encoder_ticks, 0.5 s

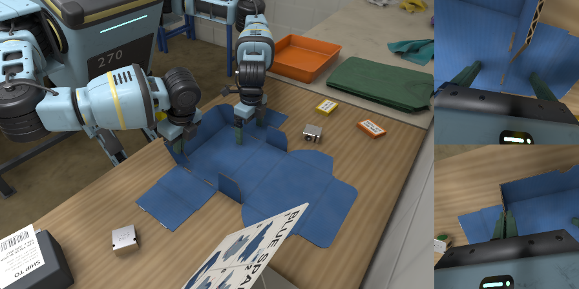R joints 114 30 -91 92 -82 93 -118, 490 -134 81, -22 0 -97, -1 100 0, 2. L joints 111 23 -96 81 -96 80 -120, 561 108 15, 1 0 -100, -1 100 0, 105. Torso joints 389. Base. Camera 937 -479 595, -49 55 -68, 77 64 -4
3351,2385,1010,3092,1116,3110,704,2,3311,2305,952,2971,961,2958,681,105,389,0,0,2048

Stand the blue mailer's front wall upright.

3323,2334,998,2953,1080,3089,620,0,3297,2290,938,2948,951,2952,676,106,388,0,0,2048
